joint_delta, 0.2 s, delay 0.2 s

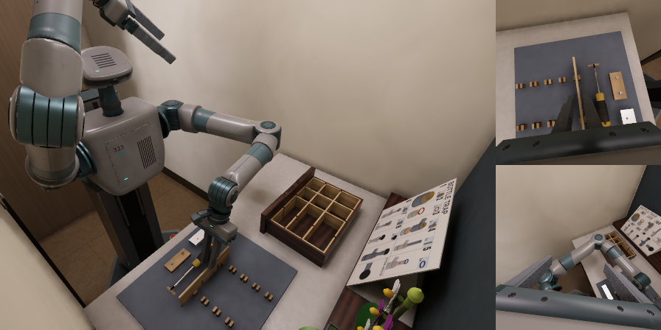R joints 129 7 -34 97 114 -99 -116, 276 89 677, 18 67 -72, 84 -48 -24, 128. L joints 91 16 -91 102 -87 70 -7, 552 -89 100, -1 -33 -94, -100 3 0, 22. Torso joints 670. Base. Camera 914 -410 849, -45 66 -60, 81 58 3

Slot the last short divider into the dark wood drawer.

L466500479498463477499500 B500500500
